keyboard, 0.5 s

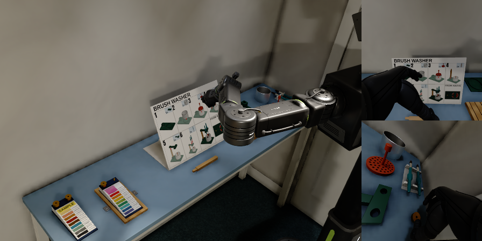R 832 1113 1788, 0 100 0, -22 0 98, 23, tips 14 14 90, 13 64 91, 5 36 62, -9 34 56, -18 33 50. L 219 826 1305, 39 81 44, 88 -18 -44, 81, tips 12 11 103, 20 -89 104, 5 -90 106, -8 -34 55, -18 -33 50. Base. Camera 1157, 5 58 81, 100 -8 0

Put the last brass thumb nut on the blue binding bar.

R> d7 f14 w6
